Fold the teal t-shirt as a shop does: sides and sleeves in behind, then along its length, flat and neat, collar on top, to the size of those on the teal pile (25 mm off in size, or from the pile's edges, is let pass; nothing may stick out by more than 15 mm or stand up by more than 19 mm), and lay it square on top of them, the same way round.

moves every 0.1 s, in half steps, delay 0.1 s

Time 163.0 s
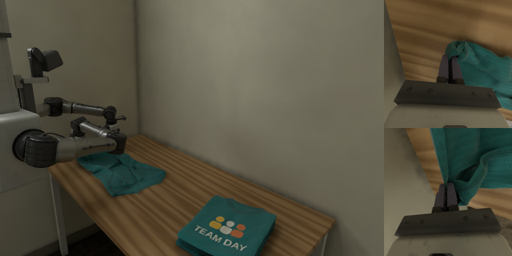C517 R329649622469585542559552438003e406616553 L372649663500597523568517428005e293591633

R468546532 L468546532
R470544531502500502500 L470546531504500502500
R472544529 L470544531
R475540525502500502500 L475540525502500502500
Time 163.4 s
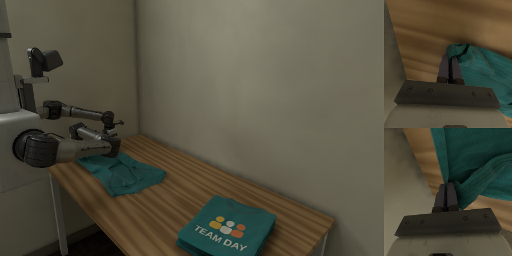C517 R322659629468584543558553439003e397622555 L366659670498597525567520429005e290597633

R479534523 L479534521502500502500
R483526517 L485528517
R487520513502500500500 L487520515502500502500
R491514510 L491512510
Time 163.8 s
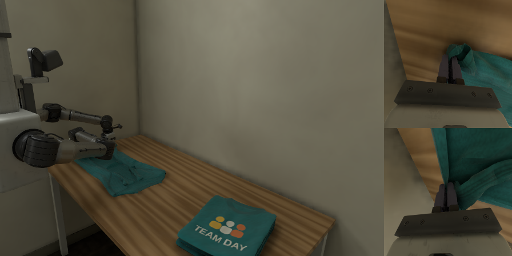C517 R318666634468584544558554439003e391625556 L361666674497596526567521429005e289600633

R496508506502500502500 L494508506
R498504502
L500502500
hold
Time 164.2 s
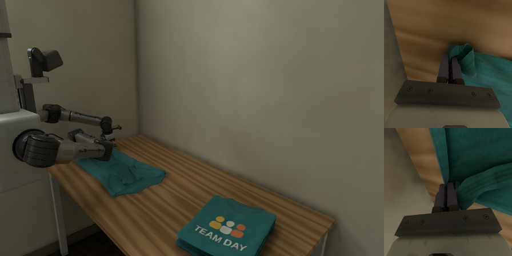C517 R317667634467583544558555439003e390626556 L360667675497596526567522429005e289600633

L500500500
hold
hold
R496500504 L498502504500498502500
R494500506502502500500 L494506508500498504500
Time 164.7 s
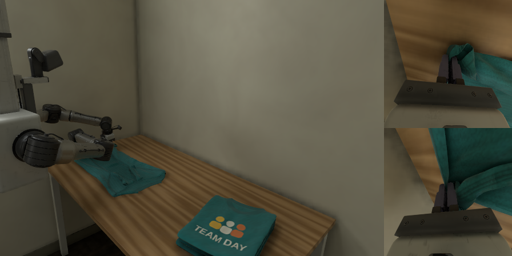C517 R317667635467583544558555439003e390626556 L360667675496596526567522429005e289601633

R492502508504502500500 L492510508498498506500
R491508510e490496503 L492512508
R494510508504500500500 L492510508498500506500
R494506508504502500514 L492508508498500506513
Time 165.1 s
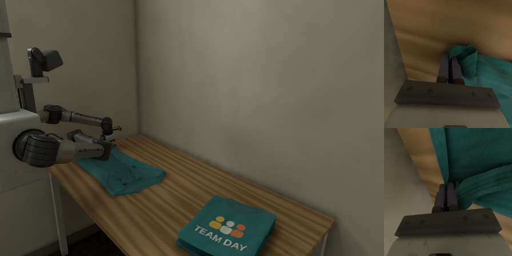C517 R316668636467582547557556440003e388625557 L359669677493597525567523429005e291602633

R494502508 L490504509498498506500
R490496509502500502527 L487502513500498506525
R487492511504500502500 L483500517500498506500
R485494513504502500517 L481500517498498506530
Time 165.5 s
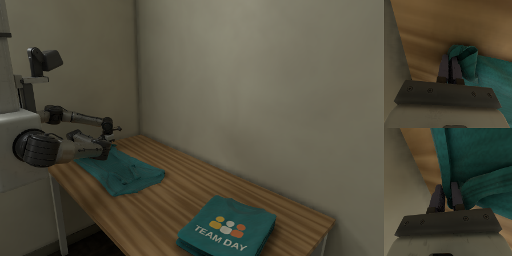C517 R314668638467581548556558441027e386625557 L356669679488597523567525430013e292602632

R485494515 L483498517498498506500
R483496515502500500500 L483498517
R487496515504500502500 L483498517498500504500e504494500
R487496513 L485498515498498506500
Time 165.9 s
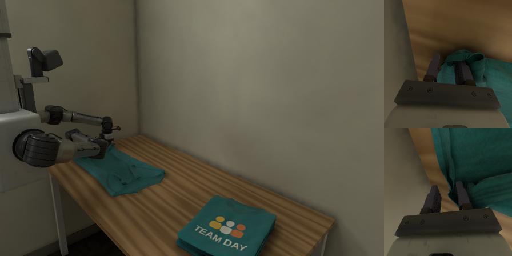C517 R311667641467580550556559442035e381625558 L352669683485597521566526430035e292602632

R491492512502502500500 L489492513498498506500
R494486508502502500500 L491486510498498506500
R496484504 L494482508
R498484500500500500500 L500480502
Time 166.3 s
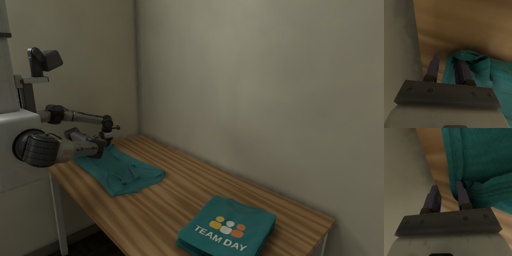C517 R309664643468579552555560442035e379624559 L351667685481596520566527430035e294601632

R502476494496498498500 L502474500
R507464490492498498500 L506462498
R511454485490498497500 L508452494498500498500
R513452477488496495500e524466505 L512446491
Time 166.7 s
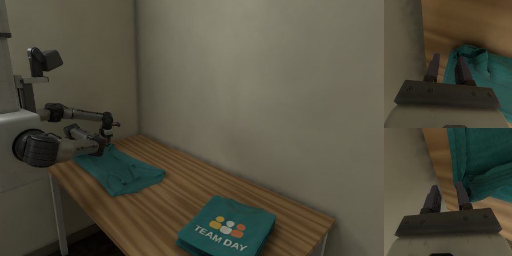C517 R310657641468582547556557440035e381620560 L352659685482596519566527430035e293597633

R518456461486496493500e532466504 L515450485498500498500
R523462447484496493500e542470498 L521458475498502496500
R530470429482498493500 L528468465498502494500
R534476418480498491500 L532474460498500494500
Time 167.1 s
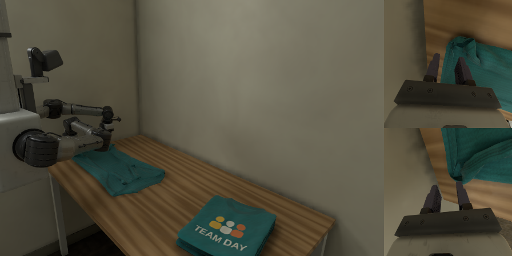C517 R316648628472589536561546435035e390614560 L357649679485597518567524429035e292592633

R534484414480496491500 L532482460498500494500
R530490421482496491500 L530488461496500494500e504488498
R523494439488498493500 L522492471
R514496461492500498500 L513494483
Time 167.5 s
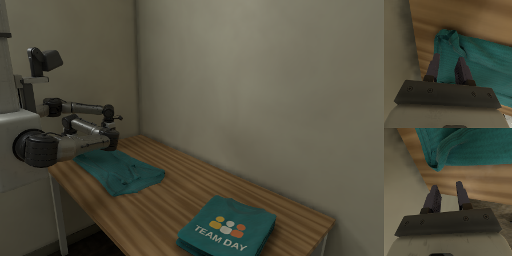C517 R322646613476593527564536432035e400612557 L362647672488598517568520429035e293590633

R507500480 L506498492
hold
L500500500
hold
R500500500500498498505 L500502500500500500505
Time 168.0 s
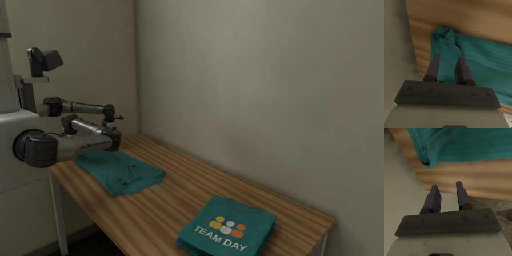C517 R322646612476594525564535432035e401612556 L363647671488598517568520429035e293590633

R502500498
R506500494500498500500 L502500498500498498500
R517500489500494500500 L504498494500496498500
R527498483500490498500 L507498490500492498500
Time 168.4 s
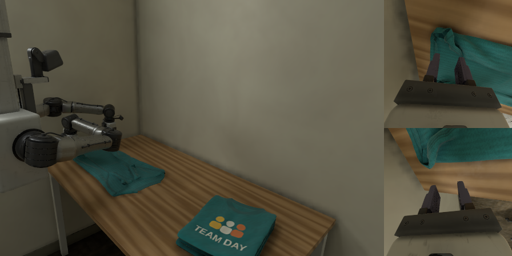C517 R324646610476594525567534434040e403612555 L363647670489598517569520431040e293590633

R537498478500486496500 L511498485500488498500
R545498472500482496500e547490478 L515500483498486498500
R556500467498478494500 L517500479498484498500
R564500463498476494500 L519498475498480498500
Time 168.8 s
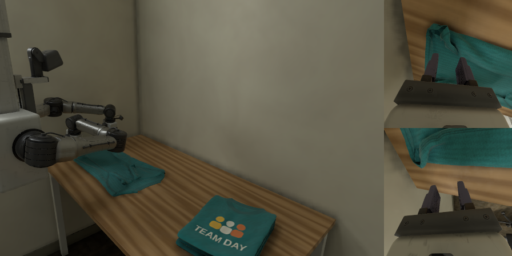C517 R335646604476595521577531444040e412611551 L366646666489598515577518438040e295590632

R572500458500472494500 L522496471500476496500
R578500454500468492500 L526498469500474496500
R580502454500466492500 L528498467498472496500
R580502454500466492500 L526498467498472496500
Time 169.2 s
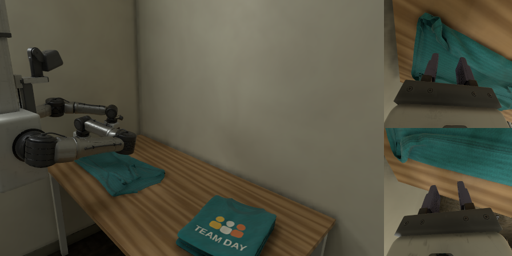C517 R349646596477596517588528461040e426610541 L371646661489599512587515452040e298590631

R578504458498466492500 L526496467498472496500
R576504460499466490500 L526496467498472496500e518492493
R574506462500466492500e549486448 L526498467498472496500
R572506464500466492500 L526496467498472496500
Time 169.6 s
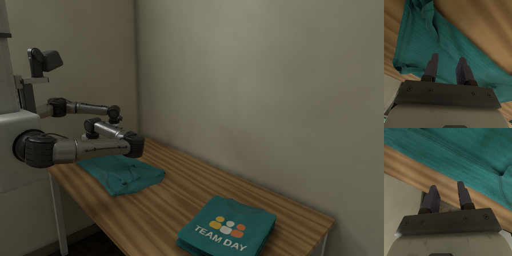C517 R367647586479597511597522487040e438609530 L377645653490599509596512473040e302589630

R570506466500466492500 L528496467498472496500
R568510467498466492500 L526498467498472496500
R566510469498466492500 L526498467498474496500
R564510471501466490500 L526498467498474496500
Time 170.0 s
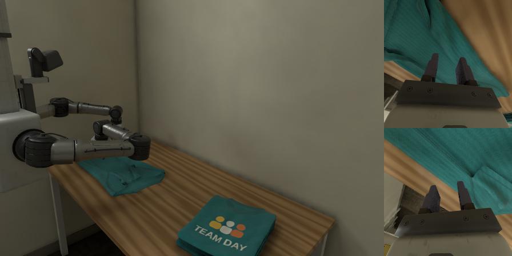C517 R380648580482598506598517509040e446607519 L382645647492599506599509491040e306590629

R563512475501466490500 L526496467498472496500
R561512477500466492500 L528496465498472496500
R559514479500466492500 L526498467500472496500
R555516479500466492500 L526498467500472496500
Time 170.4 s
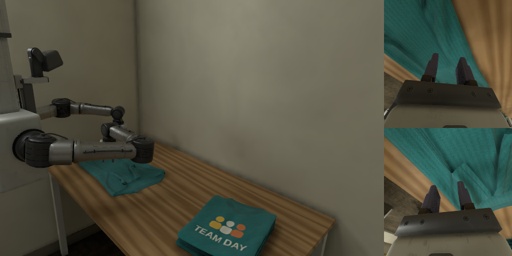C517 R393651575487599503594511533040e451606510 L387644640493600504599506511040e310590627

R553516483500466492500e516492467 L528496467498472496500
R553516485500466492500e514488471 L528496469498472496500
R553516489501466490500e511490475 L528496469498472496500
R549518490501466490500e509500476 L526498467498472496500
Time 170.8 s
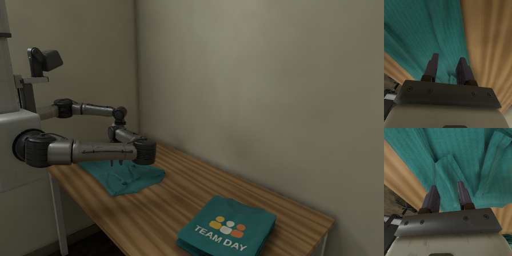C517 R405655571493600501581505558040e454605504 L394643632496600502594503534040e314590625

R542518492500468492500e507500480 L524498469498474496500
R536518494500470494500 L522498471498478496500
R530514496500476494500 L519498477500480496500
R524512497500480494500 L517498481500484498500
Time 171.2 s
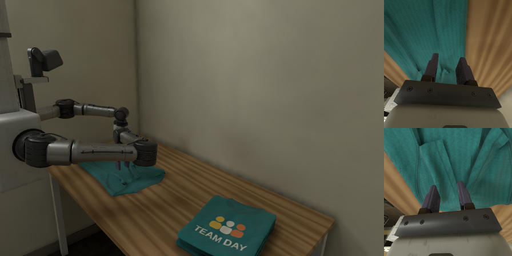C517 R413658570498600500568502573040e455605500 L398643627499600501587501549040e317590624

R518510499500484496500 L513498485498488498500
R516510499500486496500 L511500489498490498500
R510506501500490498500 L506500492500492498500
R506504500 L504500494
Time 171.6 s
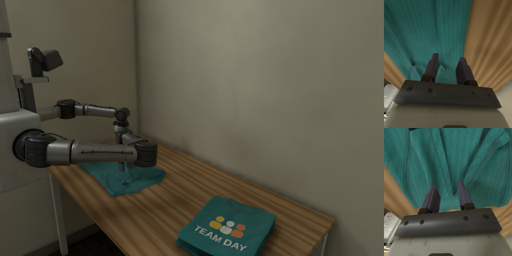C517 R415660570500600500561500579040e455605499 L400643624500600500584500554040e319590623

R504502500500498500500 L502500498500498500500
L500500500
R500500500
hold
hold
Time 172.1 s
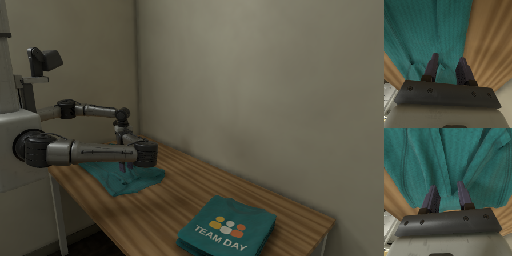C517 R416660570500600500561500579040e455605499 L400643624500600500584500555040e319590623

R498502500
R498508500
R498518502
R496524502498500502500
R494528502
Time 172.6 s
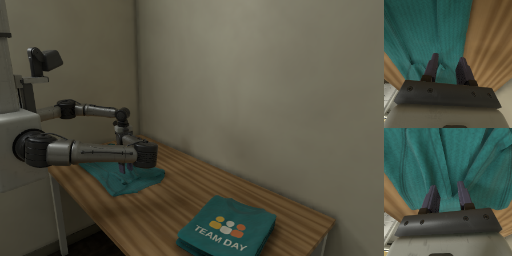C517 R415663570499600499561501579040e455607499 L400643624500600500584500555040e319590623

R494530502498500502500
R494530502498500502500
R494528502498500502500
R496522502
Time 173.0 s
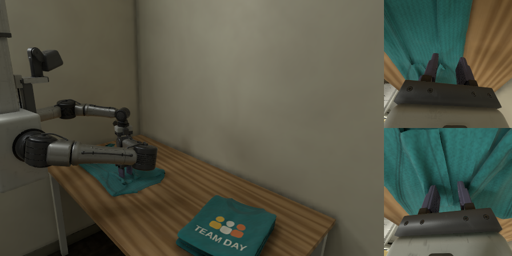C517 R414669570498600498561503579040e454610501 L400643624500600500584500555040e319590623

R498516502498500500500
R500508500498500500497
R500502500500500500491
R498500498
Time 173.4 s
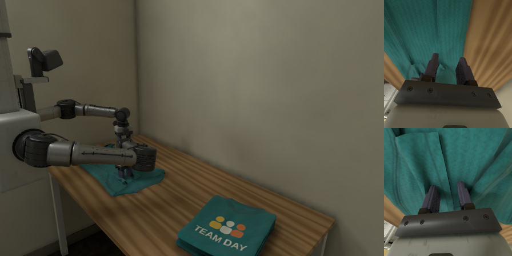C517 R414672571498600497561504579040e453612501 L400642624500600500584500555040e319590623

R496500496500500500490
R496502494500500500490
R496502494500500500490
R496500494
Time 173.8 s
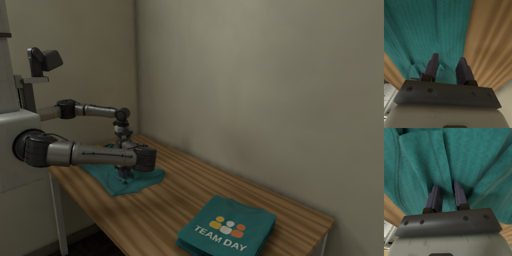C517 R413672570498600497561504579020e453612501 L400643624500600500584500555040e319590623

R496500494500500500493
R496500494
R496502494500500500496
R494502494
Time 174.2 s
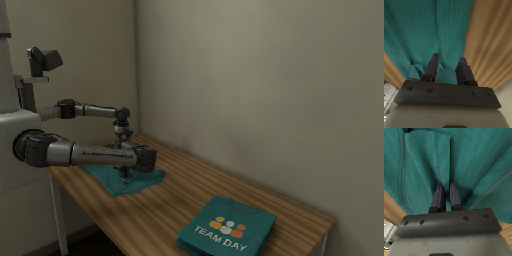C517 R412672568498600497561504579009e454612500 L400643624500600500584500555040e319590623

R494500494500500500495
R494500494
R496502496
hold
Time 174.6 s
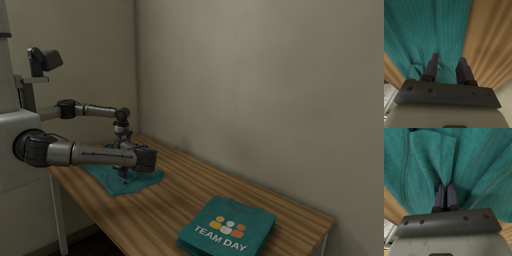C517 R411671567498600497561504579004e454612500 L400643624500600500584500555040e319590623

hold
hold
R498496498
R498488498
R498478498502500498500
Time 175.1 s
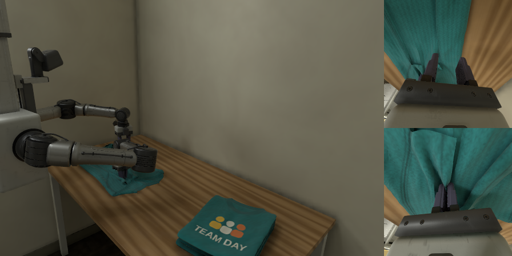C517 R411670567498600497561504579004e454611499 L400643624500600500584500555040e319590623

R498470498
R498466498504500498500
R498466498
R500472500502500498500
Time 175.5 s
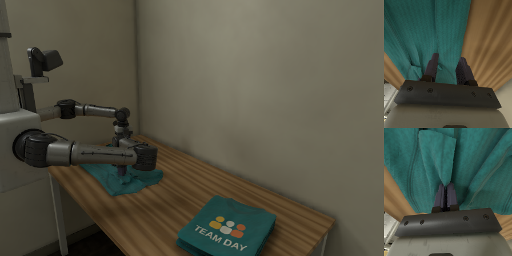C517 R410664567499600499561501579004e455608499 L400643624500600500584500555040e319590623

R500482500e502482502
R500492500500500498500
hold
hold
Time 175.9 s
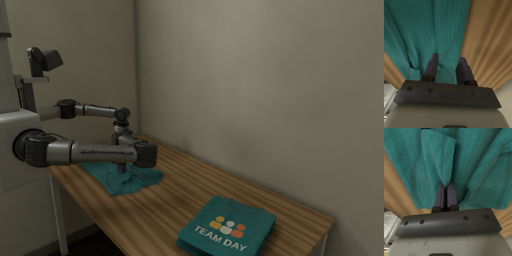C517 R410661567500600500561500579004e455606499 L400643624500600500584500555040e319590623

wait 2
R500506500
R500512500
R500522500
R502530502500500502500
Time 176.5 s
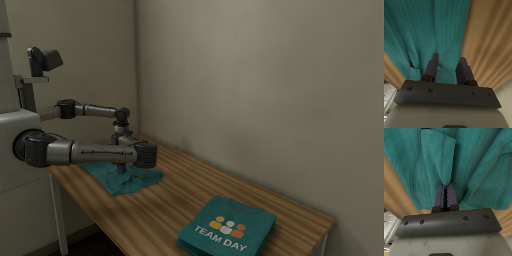C517 R410663567500600500561500579004e455607499 L400643624500600500584500555040e319590623

R502536502498500502500
R502534500
R502526500
R502518500
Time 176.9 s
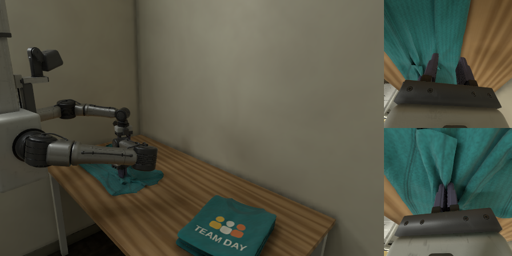C517 R411670567499600499561502579004e454611499 L400643624500600500584500555040e319590623

R500510500
R500504502500500500510
R502502504500500500508
R504502506500500500514
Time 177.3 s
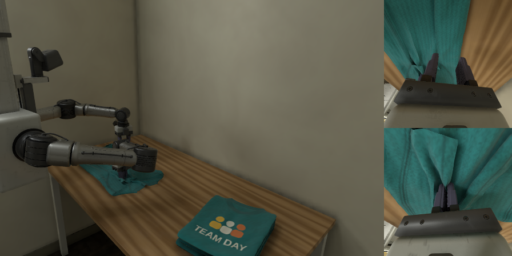C517 R411672567499600498561502579004e454611499 L400643624500600500584500555040e319590623

R504502506
R506502506500500500519
R504502506
R504502504500500500514
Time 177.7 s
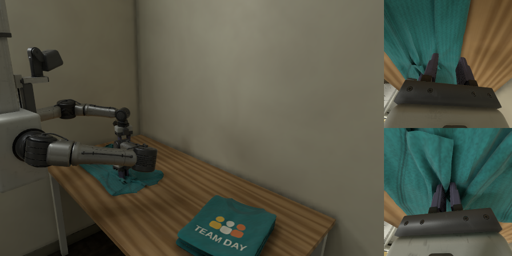C517 R412672569499600498561502579018e454612500 L400643624500600500584500555040e319590623

R504500504
R504500504
hold
hold
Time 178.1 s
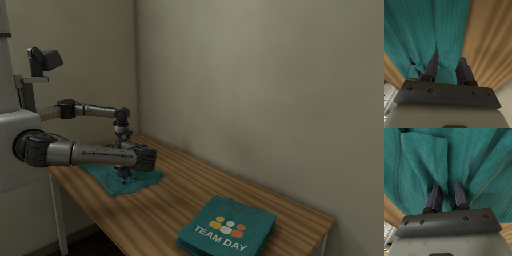C517 R413672569499600498561502579028e453611501 L400643624500600500584500555040e319590623

hold
hold
R500498500508500494500
R500494500514500491500
R500494500510500493500
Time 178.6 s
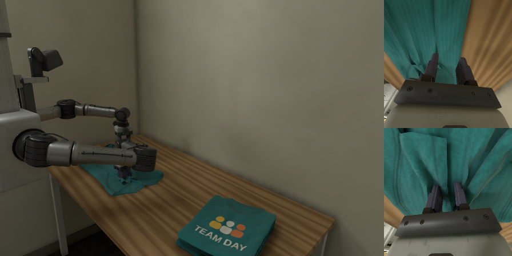C517 R413671570502600503561496579028e454611499 L400643624500600500584500555040e319590623

R502496500504500496492
R500496500502500498500
R498498498502500498490
R496500496500500500500
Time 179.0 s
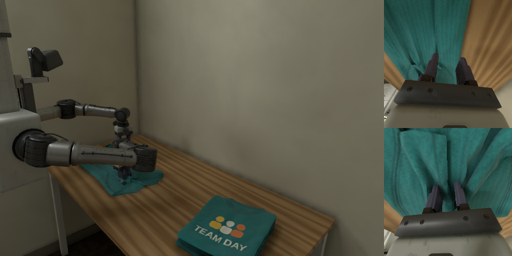C517 R413670569504600506561493579028e454611499 L400642624500600500584500555040e319590623

R494500494
R494500494500500500490
R494500494500500500491
R496500494500500500495
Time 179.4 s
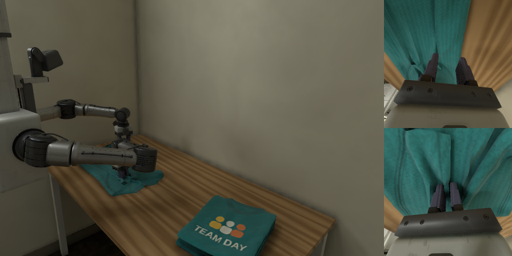C517 R412670568504600506561493579007e454611498 L400643624500600500584500555040e319590623

R498500496
R498500498
hold
R500500500
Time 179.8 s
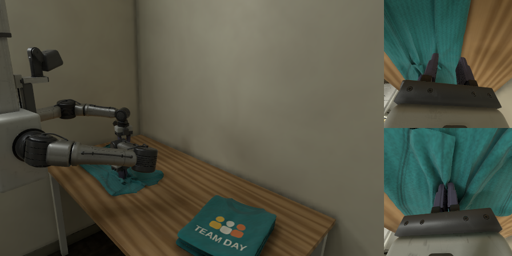C517 R411670567504600506561493579004e454611498 L400643624500600500584500555040e319590623

hold
hold
R500500500500500500490
hold
hold
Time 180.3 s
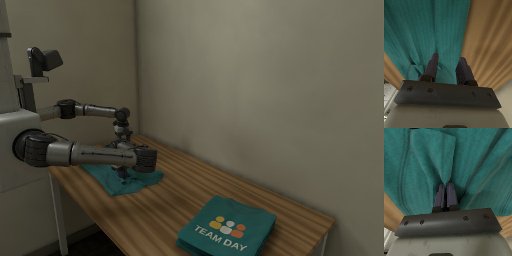C517 R411670567504600506561493579003e454611498 L400643624500600500584500555040e319590623

R498494500
R498488498
R496478496502500498500
R494470494
R494466494502500498500
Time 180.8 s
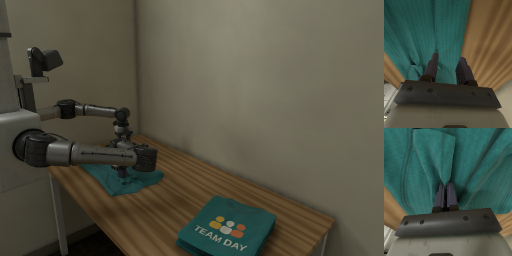C517 R411667567505600507561492579003e455609498 L400643624500600500584500555040e319590623

R494468494
R494474496502500498500
R496482498
hold
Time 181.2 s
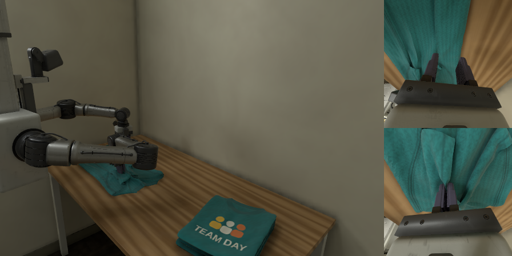C517 R409660566506600508561490579003e455607497 L400643624500600500584500555040e319590623

hold
R500500500
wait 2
L502502496500500500460
L506508494500498500500
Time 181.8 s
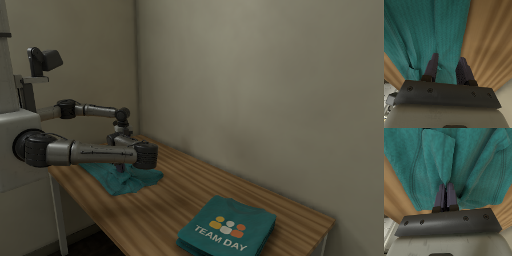C517 R409660566506600508561490579003e455607497 L400643624500600500584500555040e319590622

R500500500502500498500 L515516489
L521522483502498498500
R500500500504500498500 L527528475502496498500
L531532474502496498500e527510481
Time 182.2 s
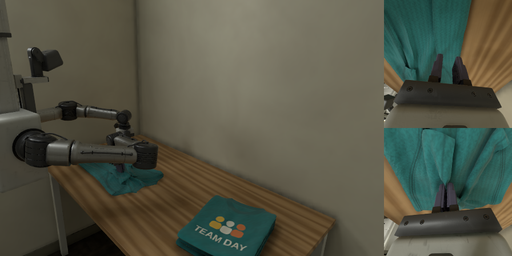C517 R409660566507599509560488579003e455607497 L404647621501600501582499557015e323593620

R498500498502500498500e500494502 L535536472502496498500
R498498500504500496500 L535536472502496496500
R500498500 L533536472500494496500
R500500500502500498500 L531536472
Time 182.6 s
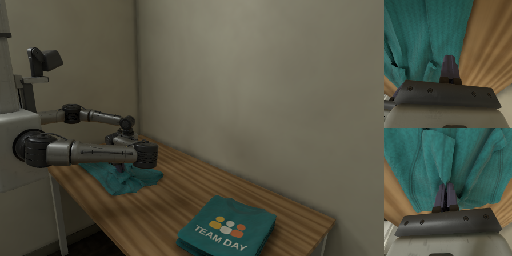C517 R409660566509599512560485578003e456606497 L413655614503600502580497560000e330597615

R500500500502500498500 L531538474502496498500
R498500500504500498500 L529540475502496498500
R500500498504500496500 L523542479502496498500
L517546485
